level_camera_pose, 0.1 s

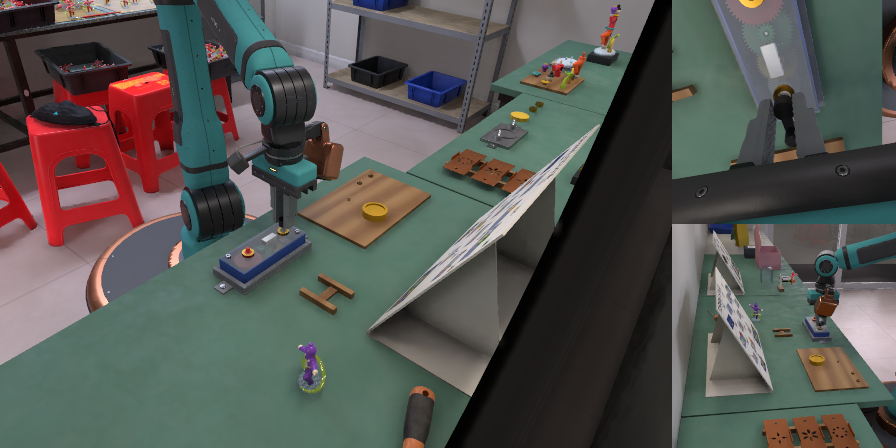R -62 500 732, 0 100 0, -76 0 65, 17. Camera 570, 4 57 82, 100 -6 0
R485625433500600500424500565017

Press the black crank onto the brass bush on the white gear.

R484626433500600500425500566000
